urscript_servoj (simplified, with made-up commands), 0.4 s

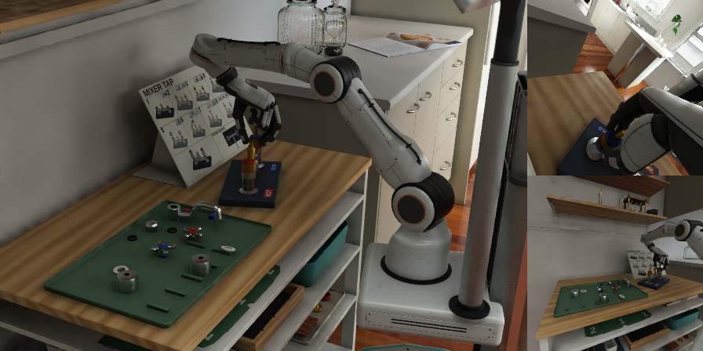R joints 25 40 55 -87 151 75, 538 -338 114, -1 0 -100, -98 -22 1, 31, tips 21 37 177, 34 89 178, 9 89 178, -14 61 79, -31 60 72. Torso joints 296. Base. Camera 106 1601 857, 19 -90 -40, -98 -21 1
servoj([0.4441, 0.6961, 0.9634, -1.5148, 2.6352, 1.3107])
rq_move(197)
set_thumb([0.021, 0.037, 0.177])
set_index([0.034, 0.089, 0.178])
set_middle([0.009, 0.089, 0.178])
set_ring([-0.014, 0.061, 0.079])
set_little([-0.031, 0.060, 0.072])
set_torso([0.296])
set_base([0.000, 0.000, 0.0000])

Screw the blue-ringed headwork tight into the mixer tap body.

servoj([0.3922, 0.4645, 1.3208, -1.2488, 1.9976, 1.3568])
rq_move(181)
set_thumb([0.021, 0.035, 0.176])
set_index([0.034, 0.095, 0.178])
set_middle([0.009, 0.096, 0.178])
set_ring([-0.014, 0.057, 0.085])
set_little([-0.031, 0.057, 0.079])
